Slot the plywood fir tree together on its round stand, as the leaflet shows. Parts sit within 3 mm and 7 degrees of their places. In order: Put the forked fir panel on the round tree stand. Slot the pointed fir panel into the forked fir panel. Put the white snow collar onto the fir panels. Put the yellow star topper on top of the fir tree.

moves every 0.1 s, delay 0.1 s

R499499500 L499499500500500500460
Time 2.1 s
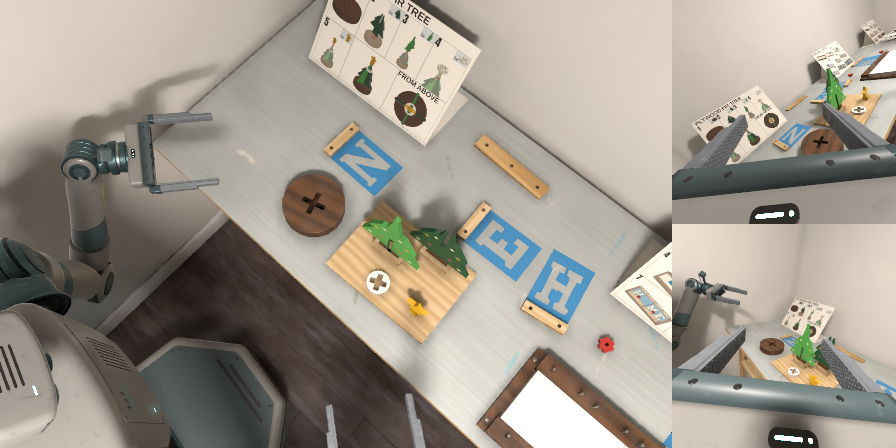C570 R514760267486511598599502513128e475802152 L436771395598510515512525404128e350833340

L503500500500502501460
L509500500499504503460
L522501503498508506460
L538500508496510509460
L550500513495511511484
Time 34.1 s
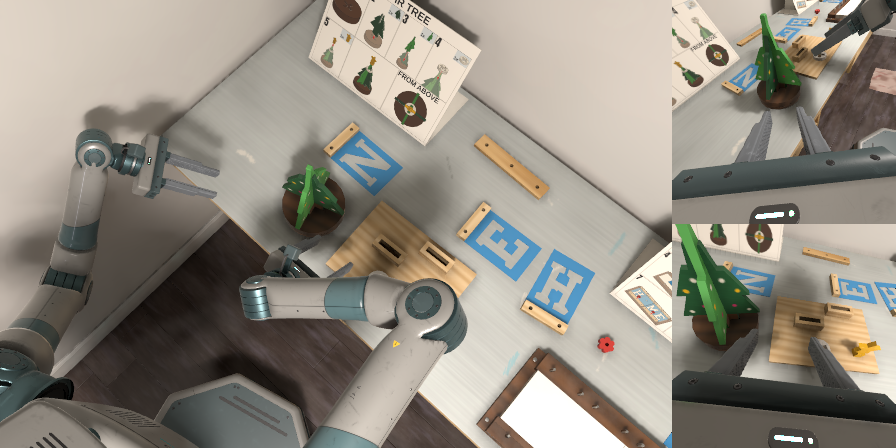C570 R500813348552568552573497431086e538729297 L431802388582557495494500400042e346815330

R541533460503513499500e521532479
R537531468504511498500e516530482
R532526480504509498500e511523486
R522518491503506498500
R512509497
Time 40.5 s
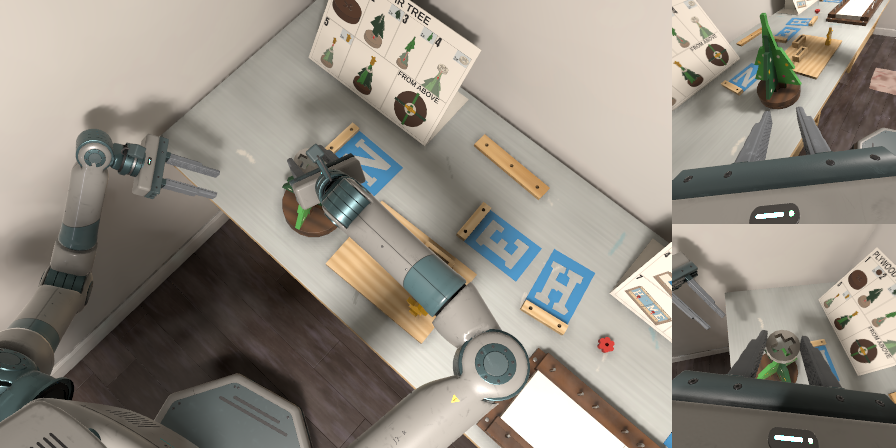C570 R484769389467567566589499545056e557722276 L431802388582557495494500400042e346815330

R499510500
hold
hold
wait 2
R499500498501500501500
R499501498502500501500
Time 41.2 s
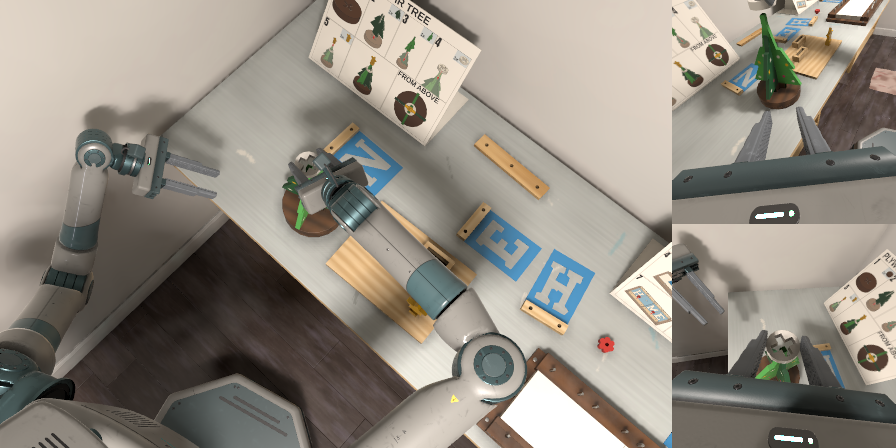C570 R484775390463564567587500549056e558726276 L431802388582557495494500400042e346816331

R499503498
R500504498
R500506498
R500506498
R499507498
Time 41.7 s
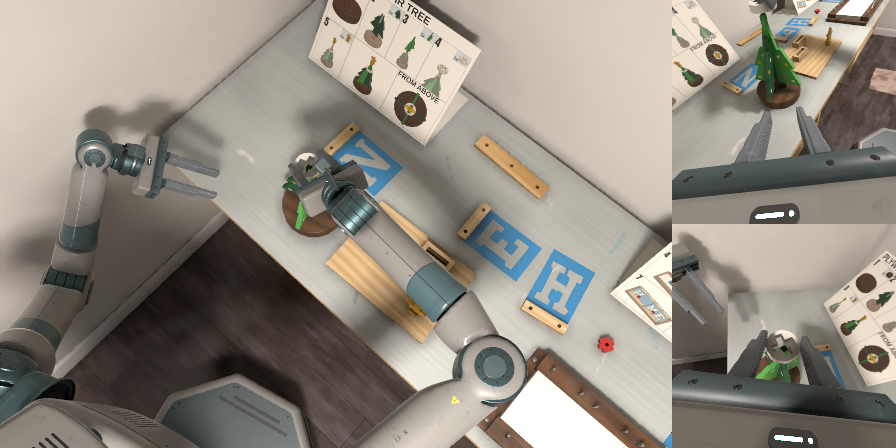C570 R483777390462563568587500549056e558728275 L431802388582557495494500400042e346816331

R499506499
R500506499
R500506499
R500506499
R500506498
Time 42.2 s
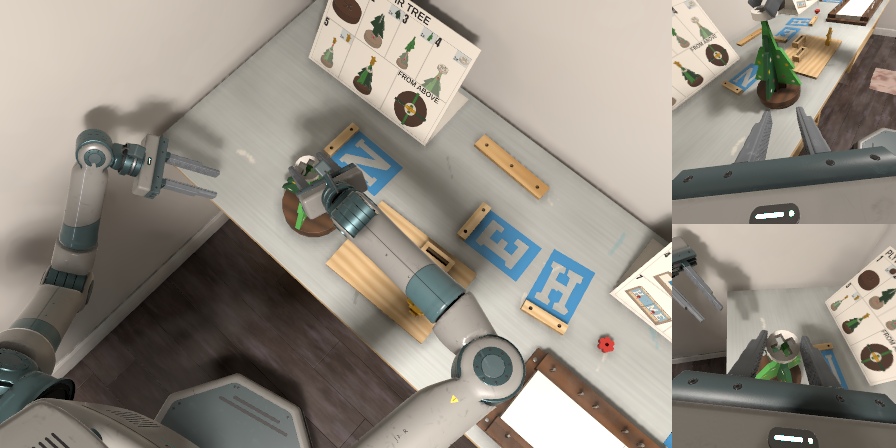C570 R483780390462563568587500549056e558730275 L431802388582557495494500400042e346816331

R500506498
R500506498
R500506499
R500506499
R500506499
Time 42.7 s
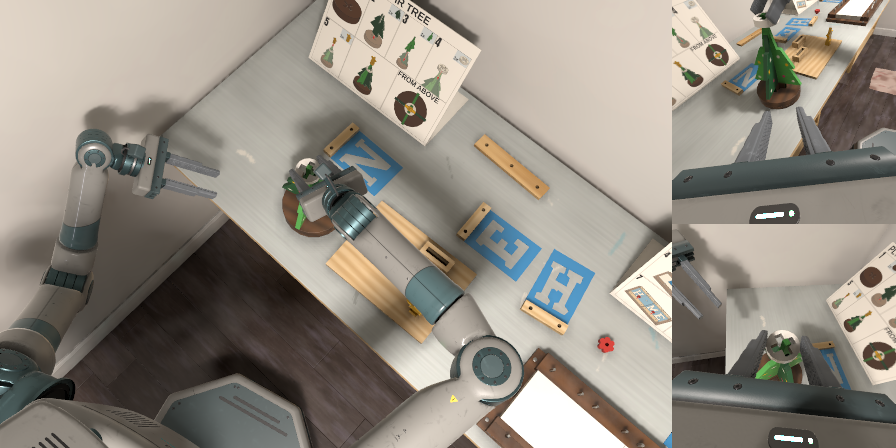C570 R483783390462563568587500549056e558732275 L431802388582557495494500400042e346816331

R500506500
R501506501
R501505502
R501505501
R501505500
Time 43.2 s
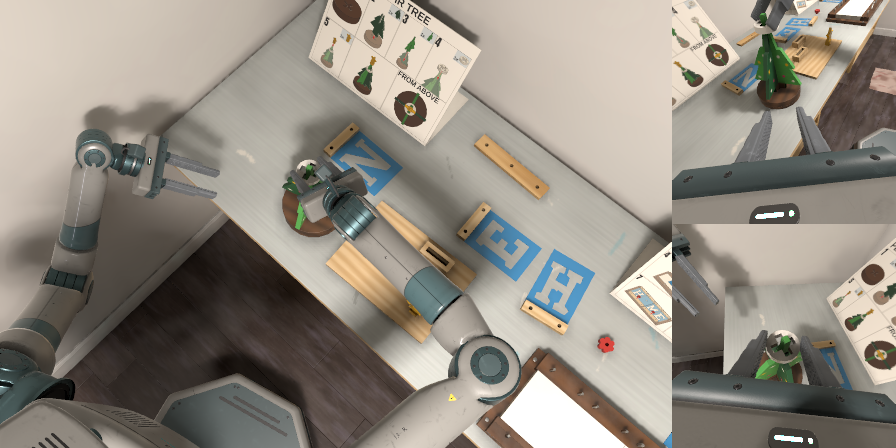C570 R484786391462563568587500549056e558734276 L431802388582557495494500400042e346816331

R500506499
R500506499
R500506499
R500506499e499501501
R500506498
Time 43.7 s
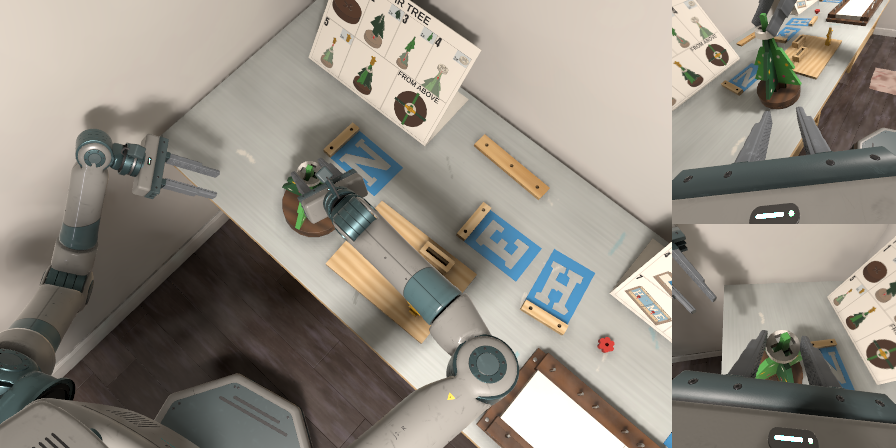C570 R484789391462563568587500549056e558736276 L431802388582557495494500400042e346816331

R500506498
R500506498
R500506499
R500506499
R500506499
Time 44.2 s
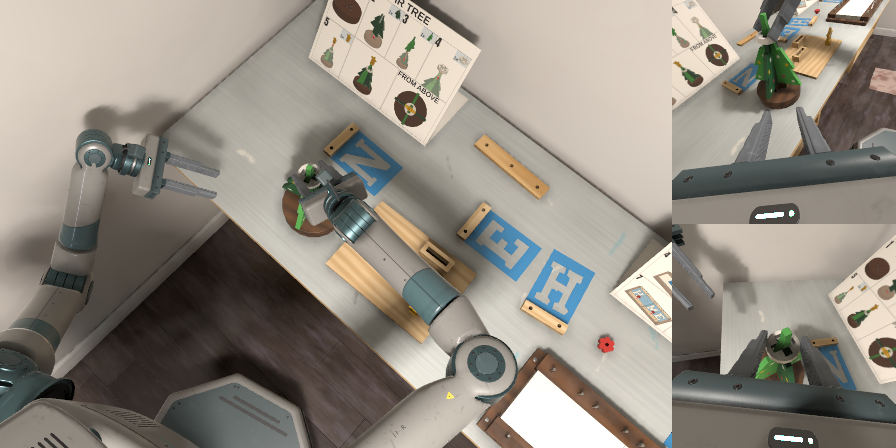C570 R484792391462563568587500549056e557737276 L431802388582557495494500400042e346815330

R500506498
R500506498
R500506499
R500506499
R499506499
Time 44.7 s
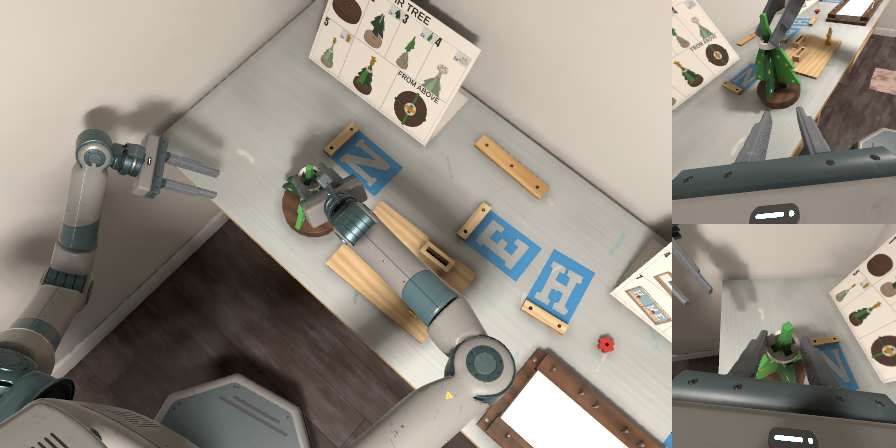C570 R484795391462563568587500549056e557739276 L431802388582557495494500400042e346815330

R499506498
R500504498
hold
hold
R500501499
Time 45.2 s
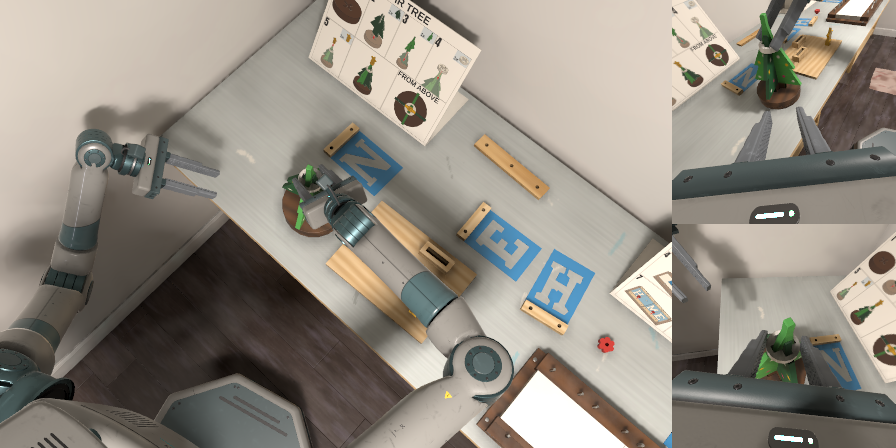C570 R484797391462563568587499549056e557741276 L431802388582557495494500400042e346815330

hold
R500499499
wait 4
R500499498500500500524
hold
hold
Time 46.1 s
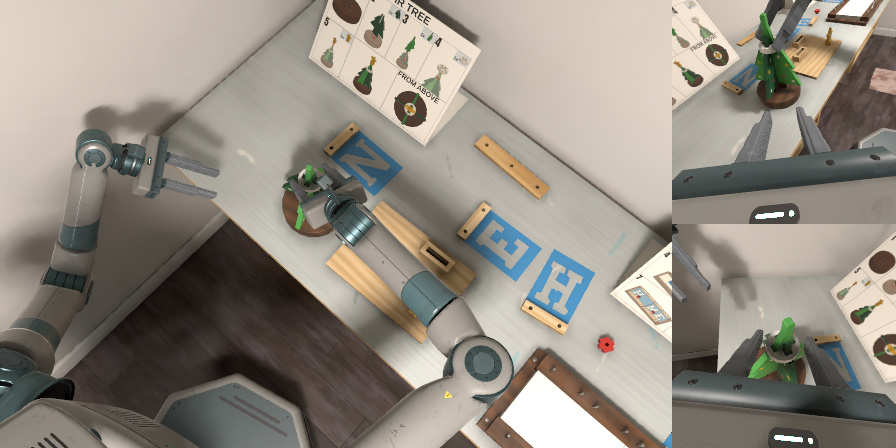C570 R484797391462563568587500549080e557741276 L431802388582557495494500400042e346815330

hold
R502496495
R505490488
R511481478
R517471468
R524467463500497499464
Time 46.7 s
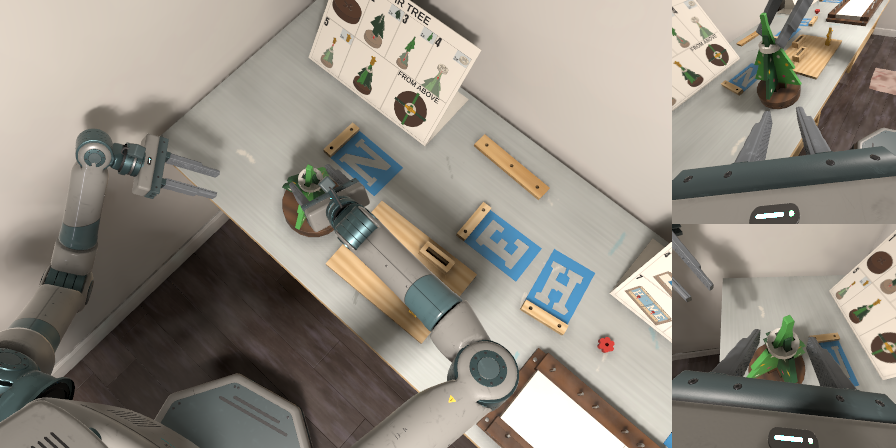C570 R486795388463563568587499549080e559740273 L431802388582557495494500400042e346815330

R532468464498492497500
R540476466498489496500e521473464
R546487465498490495500e520483461
R549499461498492496500e520496456
R549506457498493497500e519505452
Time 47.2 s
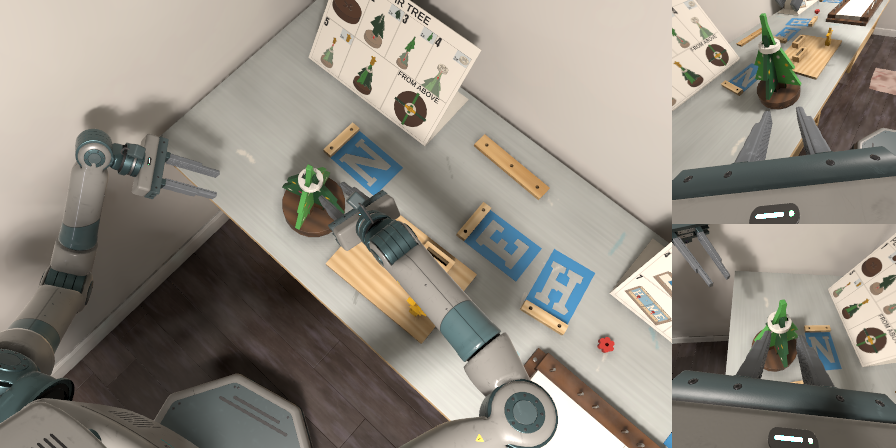C570 R500783373459566563582497557044e569729257 L431802388582557495494500400042e346815330

R547511455498494498500e517509451
R545515455499494498500
R542519454499495498500
R541521454500495499500
R540523454500496500500
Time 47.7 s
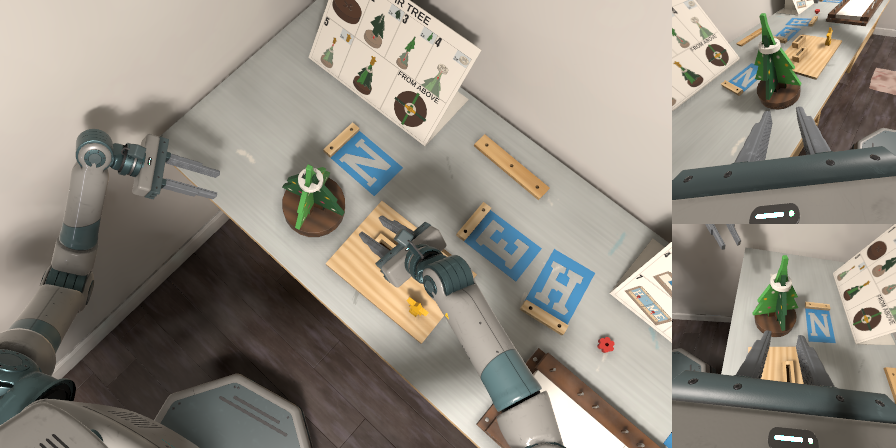C570 R521789354456569558577495564044e577733234 L431802388582557495494500400042e346816331

R539525454500496501500
R538526454499496501500e502513458
R537528454499496501500e501510459
R536529456500496502500e499511464
R535532457500495503500e498513468
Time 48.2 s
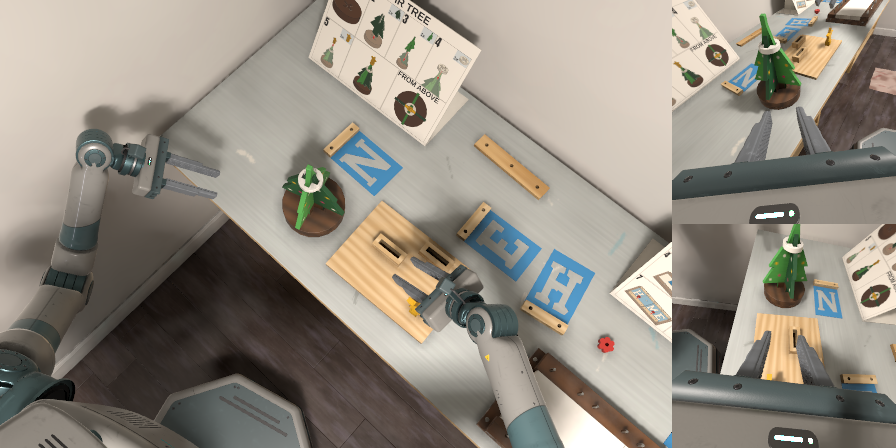C570 R538800334452568555573495569044e578739213 L431802388582557495494500400042e346815330

R533534460500495503500
R530538463500495504500
R522538472500495504500
R510534485500495503500
R501525496
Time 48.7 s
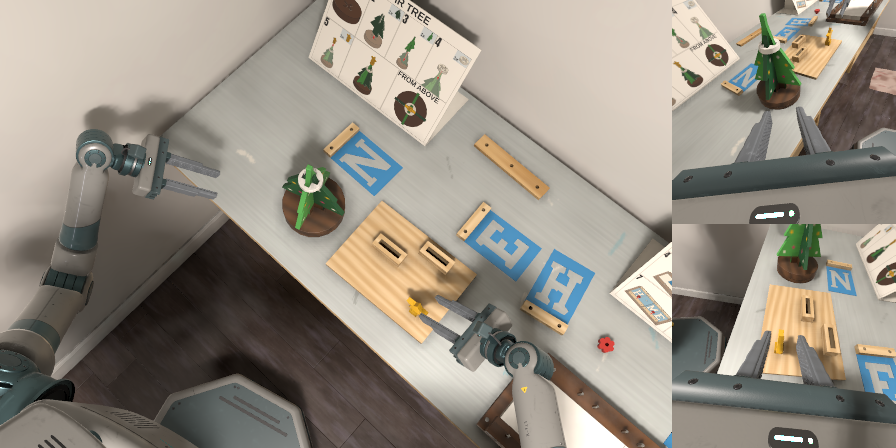C570 R552815317445565552568499574044e577745202 L431802388582557495494500400042e346815330

R497514500500498500500
hold
hold
hold
hold
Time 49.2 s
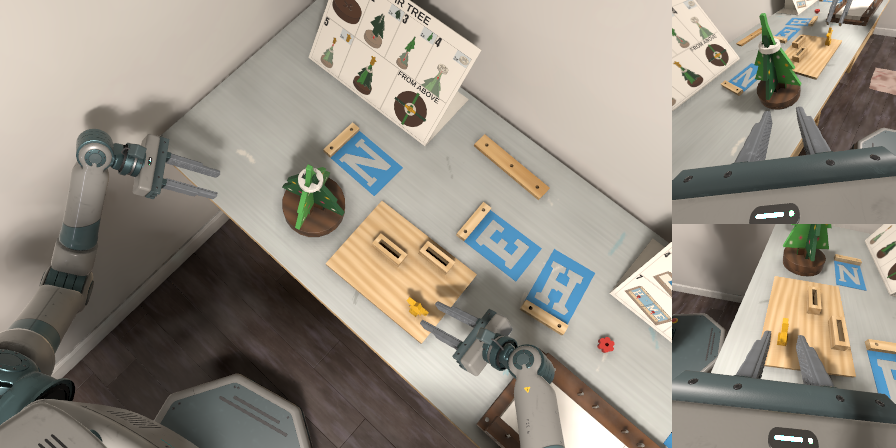C570 R552822316442564550565500576044e577749204 L431802388582557495494500400042e346815330

hold
hold
R498498501
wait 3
R494504504
R490509508
